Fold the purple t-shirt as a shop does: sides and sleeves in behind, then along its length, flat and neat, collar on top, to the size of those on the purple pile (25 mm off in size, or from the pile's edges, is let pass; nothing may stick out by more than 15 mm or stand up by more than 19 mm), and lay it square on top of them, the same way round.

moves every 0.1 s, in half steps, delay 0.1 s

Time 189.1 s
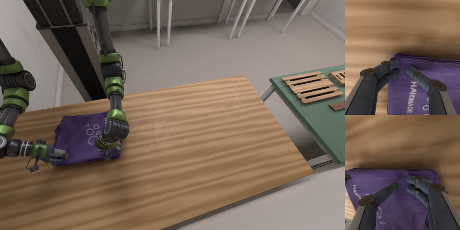C558 R382699308531595506407531482014t500484645i512515646m488514646e325655386 L438703319500600499402500482014t500516645i512485646m488485647e434650407

R472504496
R472506496 Li500499501
R479506497 Lt500500501
R483506497
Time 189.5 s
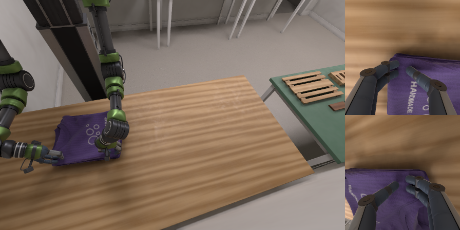C558 R377700307531595506407531482014t500484645i512515646m488514646e324655385 L438703319500600499402500482014t500516645i512485647m488485647e434650407

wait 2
R499500502
Rm500501500
Lt500501499
hold
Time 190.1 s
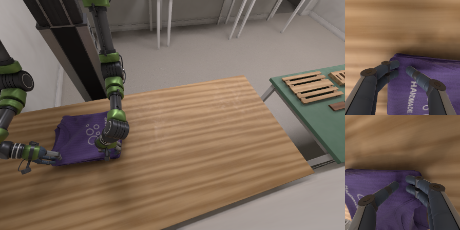C558 R374701307531595506407531482014t500484645i512515646m488514646e323655385 L438703319500600499402500482014t500516646i512485647m488485647e434650407

R499498502m500502501
R493500501
R487502499
R479506497 Li500498500m500499500
R474506497
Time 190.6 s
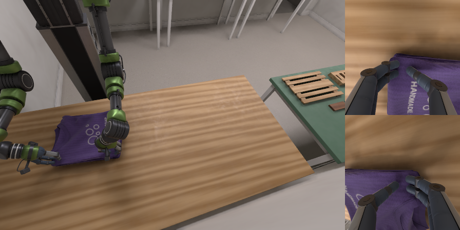C558 R373702307531595506407531482014t500484645i512515646m488515647e323655385 L438703319500600499402500482014t500517645i512485647m488485647e434650407

R468504496
R470504497
R474502497 Lt500500501
R480496498 Li500499500m500501500
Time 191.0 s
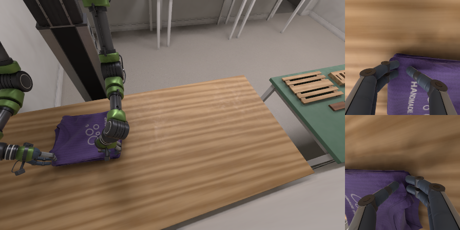C558 R368703306531595506407531482014t500484645i512515646m488515647e322655385 L438703319500600499402500482015t500516645i512485646m488485646e434650407

R487484502m500500499 L501494503t500496499i500503499m500503499
R493470505 L500488504t500493497i500506498m500506498
R503456511m500499500 L499476506t500495498i500504499m500504499
R515450515t500501500 L499468511t500499500i500502500m500502500
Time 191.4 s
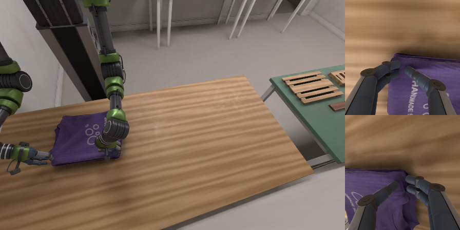C558 R365700306531595506407531482015t500483645i512515646m488515646e321655385 L438702319500600500402500482007t500512644i512488645m488488645e434650407

R538462522 L497470517i500500501
R556476527 L496478523t500502501i500499501m500499501
R568488529 L495486525t500504501i500496501m500496501
R572492531 L494490527t500504501
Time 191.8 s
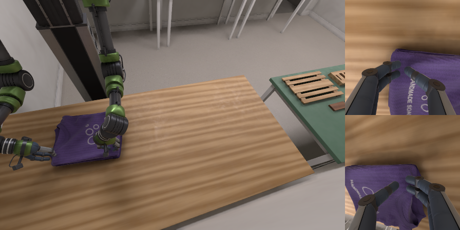C558 R374693310530595506407531482014t500484645i512515646m488515647e323656388 L437697323500600499402500482008t500513645i512488646m488488646e433651410

R572496531 L495496529
R569498532 L494500531
R569500532 L494502531
R568502534 L495504529
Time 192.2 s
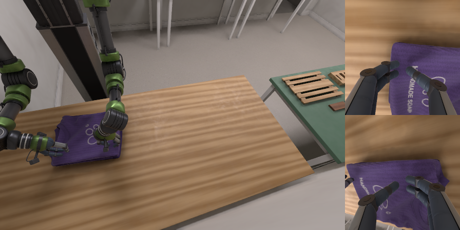C558 R387693316530595506407531482014t500484645i512515646m488515647e326656390 L436697328500600499402500482014t500516645i512485646m488485647e432653414

R568502534 L495506525
R568504534 L495510520
R565512532 L497520514
R553520528 L497528510
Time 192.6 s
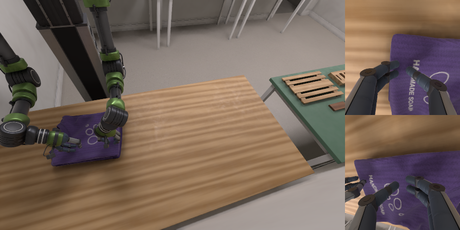C558 R400694321530595506407531482014t500484645i512515646m488515647e329657392 L436699331500600499402500482014t500516645i512485647m488485647e431655418

R529526518 L499528506
R505528507 L498520503
L499510502
R495508502 L499504502
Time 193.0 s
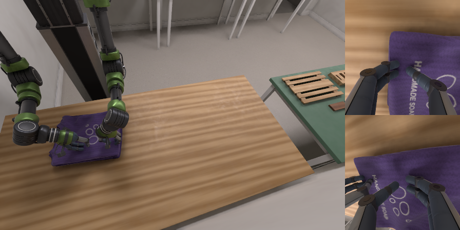C558 R403698323530595506407531482014t500484645i512515646m488515647e330657393 L436703332500600500402500482014t500516645i512485646m488485646e431655419

R497500501
hold
hold
R493500501
R485500498
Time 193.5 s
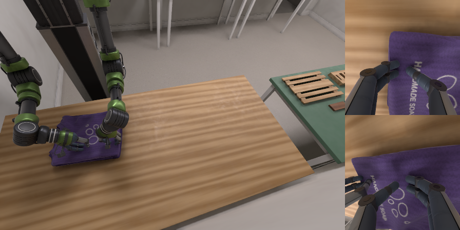C558 R403699323530595506407531482014t500484645i512515646m488515647e329657393 L436703332500600499402500482014t500516645i512485646m488485646e431655419

R472500496
R464500494
R460500494
R460500494 Li500499501m500499501
